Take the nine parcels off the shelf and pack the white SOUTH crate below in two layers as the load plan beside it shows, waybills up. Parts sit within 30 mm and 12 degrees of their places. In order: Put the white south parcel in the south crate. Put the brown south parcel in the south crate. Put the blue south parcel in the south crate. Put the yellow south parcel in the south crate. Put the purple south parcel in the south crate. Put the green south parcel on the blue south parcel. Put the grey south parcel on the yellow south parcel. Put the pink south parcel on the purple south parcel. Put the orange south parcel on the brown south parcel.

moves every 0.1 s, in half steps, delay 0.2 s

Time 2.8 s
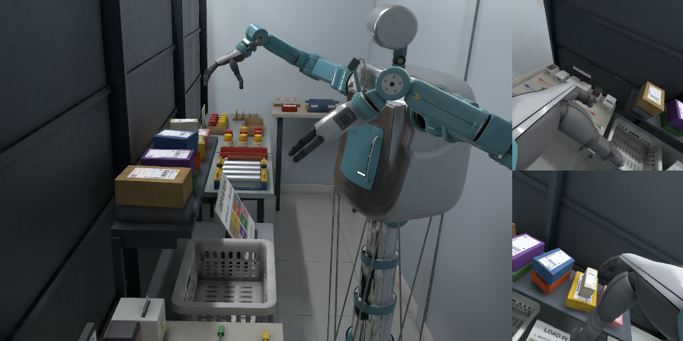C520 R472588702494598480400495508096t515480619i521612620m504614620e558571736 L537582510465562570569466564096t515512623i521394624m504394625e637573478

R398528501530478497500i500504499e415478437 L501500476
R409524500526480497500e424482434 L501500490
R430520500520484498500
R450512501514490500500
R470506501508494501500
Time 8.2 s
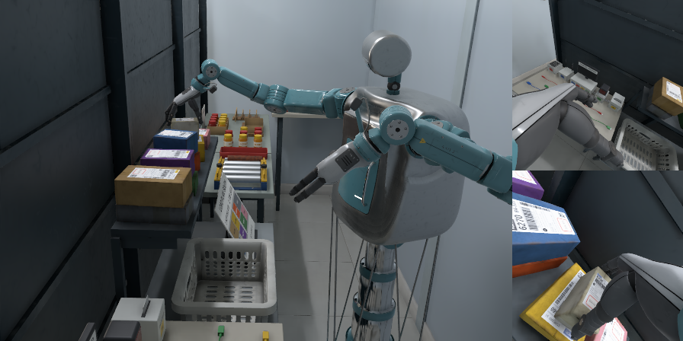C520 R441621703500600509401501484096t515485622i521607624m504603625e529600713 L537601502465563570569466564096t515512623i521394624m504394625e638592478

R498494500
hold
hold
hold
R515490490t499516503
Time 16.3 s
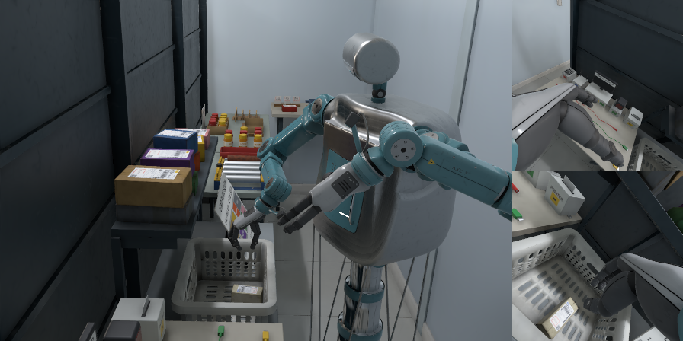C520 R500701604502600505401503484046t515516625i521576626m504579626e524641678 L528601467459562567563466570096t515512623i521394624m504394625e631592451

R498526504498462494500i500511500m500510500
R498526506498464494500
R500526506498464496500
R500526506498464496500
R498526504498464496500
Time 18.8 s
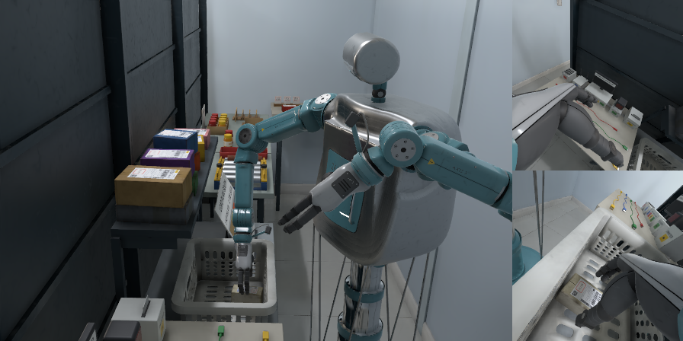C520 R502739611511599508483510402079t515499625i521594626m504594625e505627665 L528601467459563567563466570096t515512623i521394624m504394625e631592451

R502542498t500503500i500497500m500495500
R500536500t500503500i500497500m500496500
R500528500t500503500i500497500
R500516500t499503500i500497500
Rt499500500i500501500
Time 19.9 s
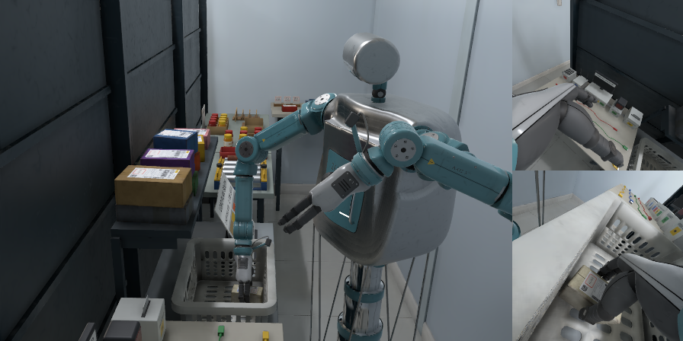C520 R502750610511599508483510402059t515509625i521585626m504582625e505634655 L528601467459562567563466570096t515512623i521394624m504394625e631592451

Rt500503500i500496500m500495500
Rt500504500i500496500m499500500
Rt500499500i500496500m500501500
Ri500495500
Ri500495500
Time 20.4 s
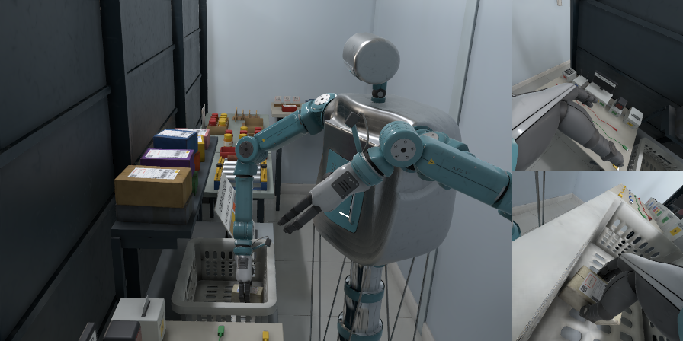C520 R502750610511599508483510402052t515512625i521580626m504578626e505634655 L528601467459563567563466570096t515512623i521394624m504394625e631592451

Ri500494500
Rt500504499i500498499m500498499
Rt500510499i500496499m500497499
Rt501514499i500494499m500496499
hold
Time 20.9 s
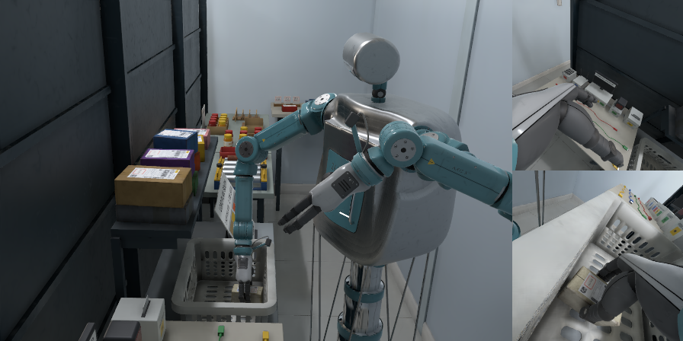C520 R502750610511599508483510402049t515512624i521576625m504577625e505634655 L528601467459563567563466570096t515512623i521394624m504394625e631592451

Rt501512499i500490499m500495500
hold
Rm500495499
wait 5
R500498500
R500494500
R498492500
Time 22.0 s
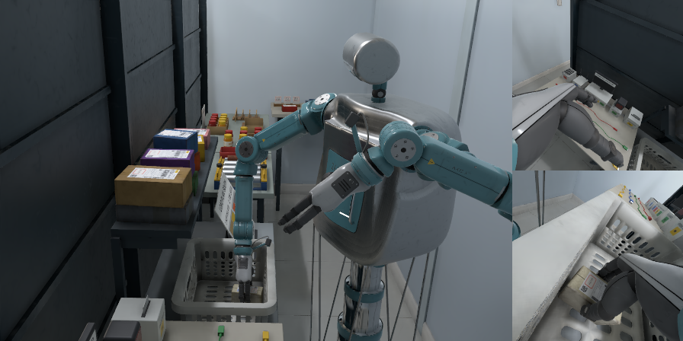C520 R502750610511599508483510402047t515513624i521575626m504576625e505634656 L528601467459562567563466570096t515512623i521394624m504394625e631592451

R498490500
hold
hold
hold
R504500488500494500500
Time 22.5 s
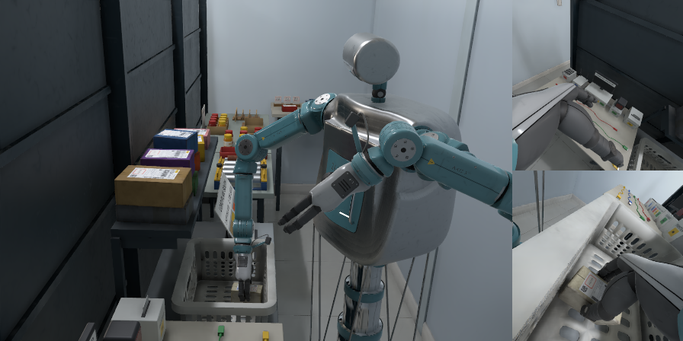C520 R502748610511599508483510402047t515513624i521575626m504576625e504633657 L528601467459562567563466570096t515512623i521394624m504394625e631592451

R503500478500486500500
R501498470500482500500
R501500470500482500500
R503506474500488500500e497506470
R506512482500494500500
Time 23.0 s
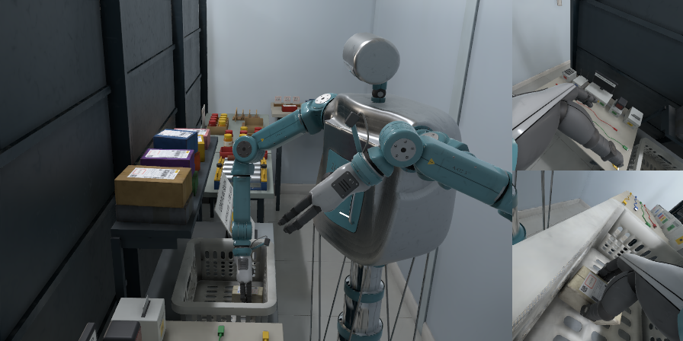C520 R503748604510599510495510401047t515513624i521575626m504576625e501632648 L528601467459563567563466570096t515512623i521394624m504394625e631592451

R504510492
Rt501509499i500494499m500497499
Rt500503500i500498500m500499500
Rt500499500i500501500m500501500
Rt500499500i500501500m500502500
Rt500499500i500502500m500502500
Rt500498500i500503500m500503500
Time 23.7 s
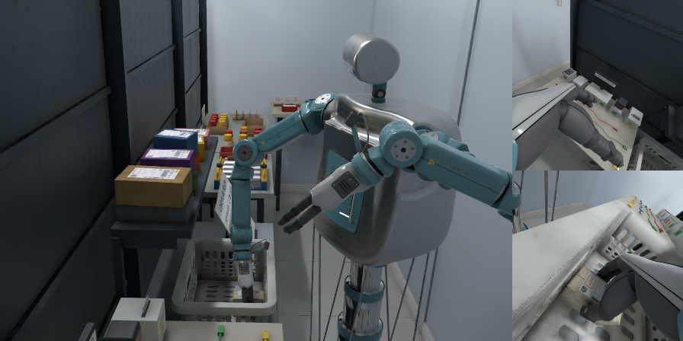C520 R503750602509599510497510401051t515511625i521577626m504578625e502633646 L528601467459562567563466570096t515512623i521394624m504394625e631592451

Rt500495500i500507500m500506500
Rt500493500i500510500m500509500
Rt500496500
Rt500499500
Rt500501500
hold
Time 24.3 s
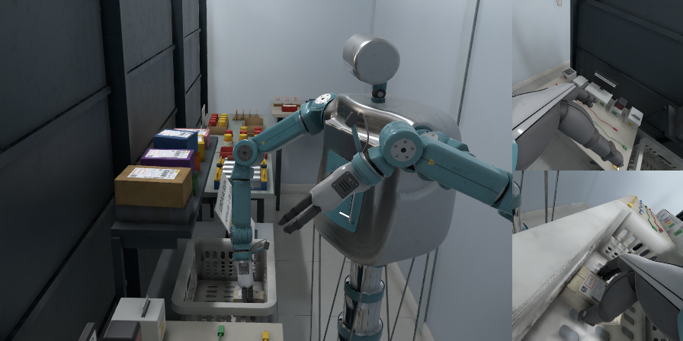C520 R503750602509599510497510401066t515506625i521587626m504587625e502633646 L528601467459563567563466570096t515512623i521394624m504394625e631592451

Rt500501500
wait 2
R500480500t500495500i500505499m500505500
R500456500t500496500i500504499m500504500
R500428494500502504500t500492500i500508500m500508500
R500408482500506508500t500489499i500511500m500512500
R493400470502512512500t500485497i500514498m500516499e534488603
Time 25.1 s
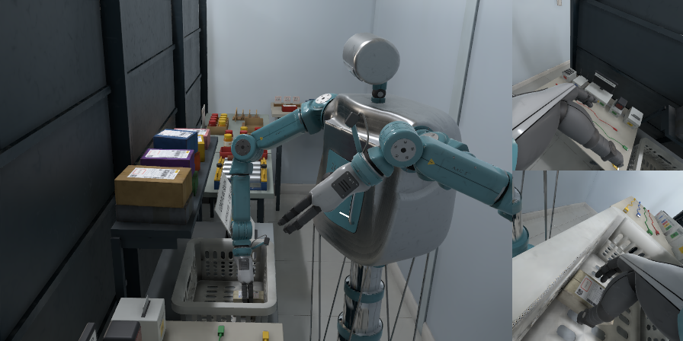C520 R503742602508599510496510401076t515501625i521593625m504592625e501628654 L528601467459562567563466570096t515512623i521394624m504394625e631592451

R487402462502516518500t500483495i500515495m500517496e536500577
R483400456501520522500t500485494i500516492m500514494e527502549
R481400454501520522500t502483491i500516490m500513492
R483398456501520522500t500488492i500512491m500511492
R487400458501520522500t497493495m500509494
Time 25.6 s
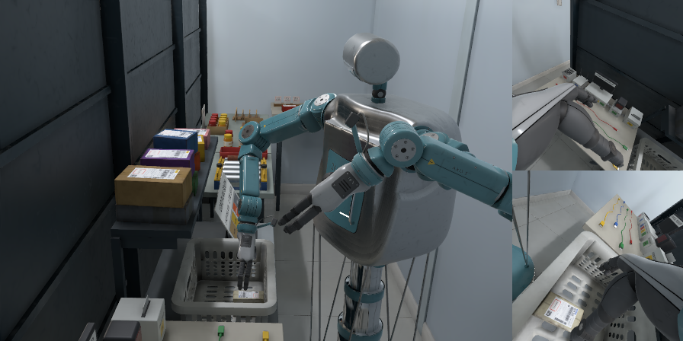C520 R500715592494599511480510403096t516477618i521617617m504616619e508627672 L528601467459562567563466570096t515512623i521394624m504394625e631592451

R487400460501518522500t499497497
R487398462500516520500
R489396466500512520500e475480475
R489396472500510518500
R489394478500508516500
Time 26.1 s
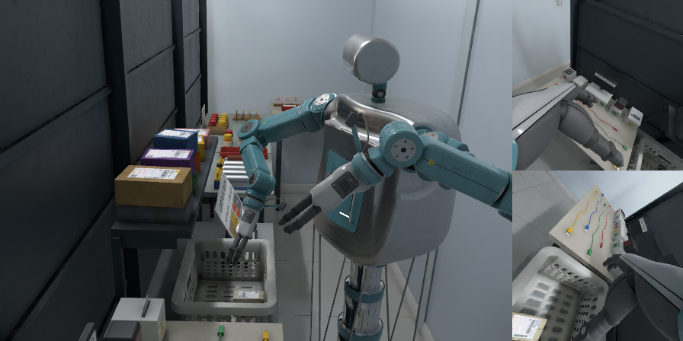C520 R495684581475596513463503407096t515469612i522624612m504625613e505624669 L528601467459562567563466570096t515512623i521394624m504394625e631592451

R490394482500504516500
R492392486500502516500
R492392488500500516500e473450479
R488392490498500514500
R484394490498498512500
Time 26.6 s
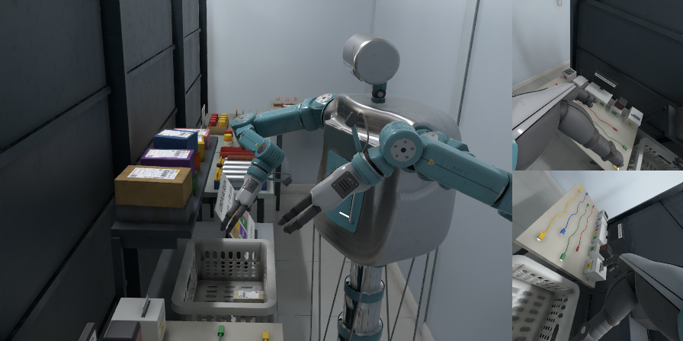C520 R492655577462591514460497409096t515469611i522624612m504625613e498614663 L528601467459562567563466570096t515512623i521394624m504394625e631592451

R474396491498496506500
R460400491498494500500
R442406493500492494500
R430414494500488488500
R420420492498484484500
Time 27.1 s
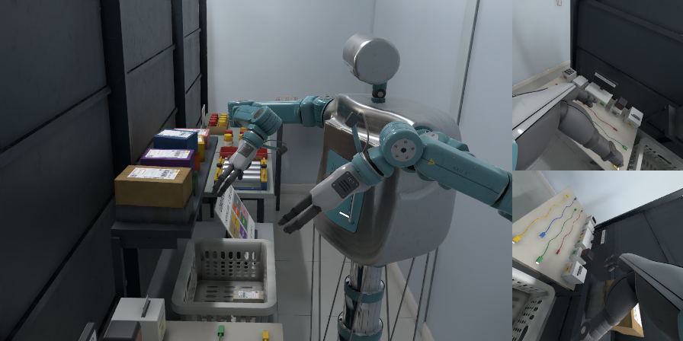C520 R482629575460591511465496407096t515469611i522624612m504625613e495600662 L528601467459562567563466570096t515512623i521394624m504394625e631592451

R412428492498482480500
R404438494497482476500
R400450494497482476500
R396478496497484476500
R392508499497484478500
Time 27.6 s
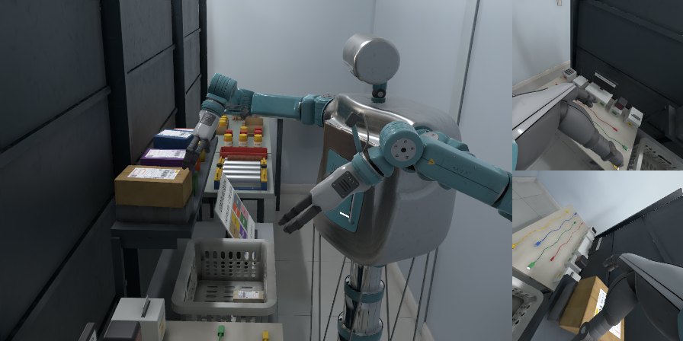C520 R458612573479598503480499402096t515469611i522624612m504625613e494593659 L528601467459563567563466570096t515512623i521394624m504394625e631592451

R402530502500486484500
R418536504500490488500
R442530503500494492500
R460522503500496496500
R480512502500498498500
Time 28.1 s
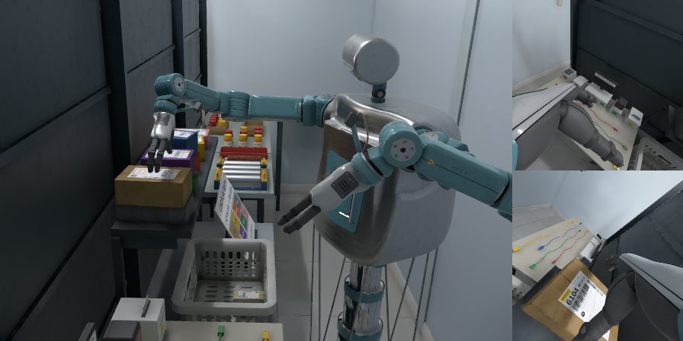C520 R439618573492600501490500401096t515469611i522624612m504625613e491593643 L528601467459563567563466570096t515512623i521394624m504394625e631592451

R492504500
hold
hold
R498520500t500502501i500499501m500497501
R498538500500502500500i500499500m500498500e500514510
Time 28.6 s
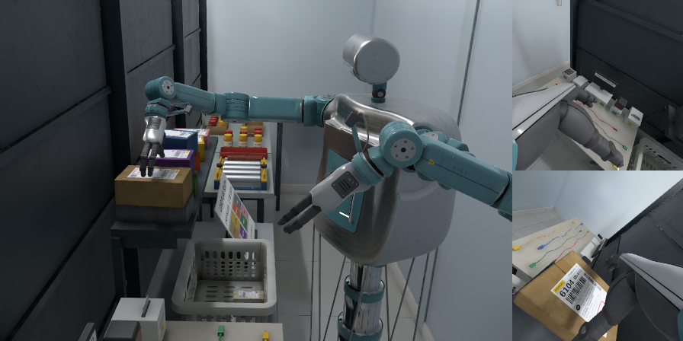C520 R436620573493600500491500400096t515469612i522624612m504625613e490593640 L528601467459562567563466570096t515512623i521394624m504394625e631592451

R498542500t500505503i499497502m500497501
R498534500t500503502i500496503m500497503
R500520500t500502502i500497503
R500508500t500501501i500500499m500501500
Rt500502501i500501499m500501498
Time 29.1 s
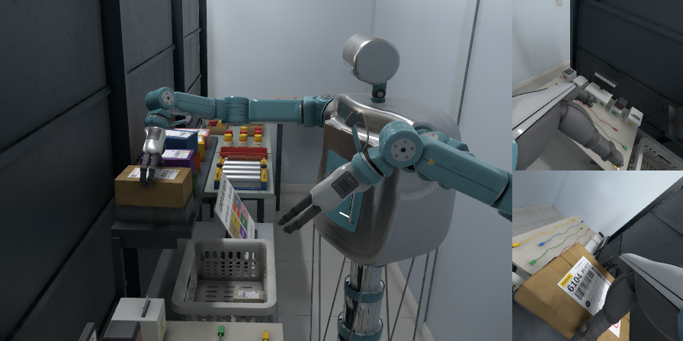C520 R436628573493600501490500400096t515472614i521620615m504621616e490597642 L528601467459563567563466570096t515512623i521394624m504394625e631592451

Rt500504502i500498501m500498500
Rt500504502m500498501
hold
Rt500504502i500499501m500499501
hold
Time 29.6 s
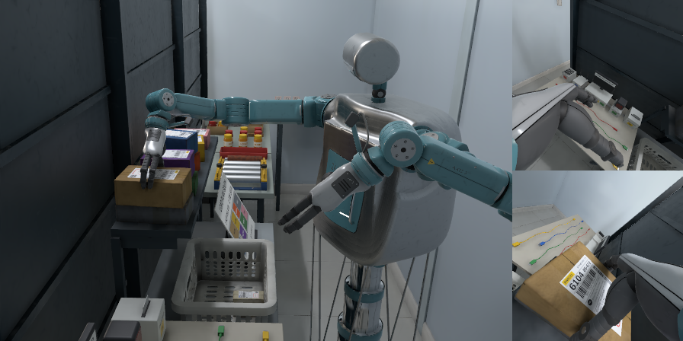C520 R436628573493600501490500400096t515476616i521618616m504619617e490597642 L528601467459563567563466570096t515512623i521394624m504394625e631592451

Ri500498501m500499501
Rt500504502i500497501m500498501
Rt500505502i500496502m500498501
Rt500506503i500496502m500498501
Rt500507503i500495502m500498501
Rt500508503i500494503m500497501
Rt500509503i500494503m500497501
Rt500509504i500493504m500497502
R500498500t500509504i500492504m500496502
R500494500t500510504i500491504
R500488500t501511504m500495502
R500482500
R500480498
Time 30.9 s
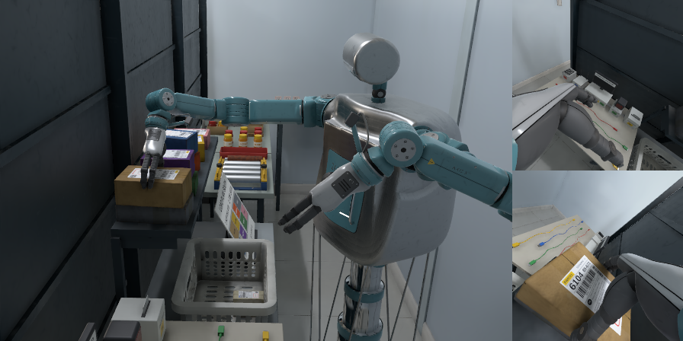C520 R436628573493600500490500400096t515479618i521616618m504615619e490597642 L528601467459563567563466570096t515512623i521394624m504394625e631592451

R500484498
R500488500
R500492500
hold
Rt498510503i499491503
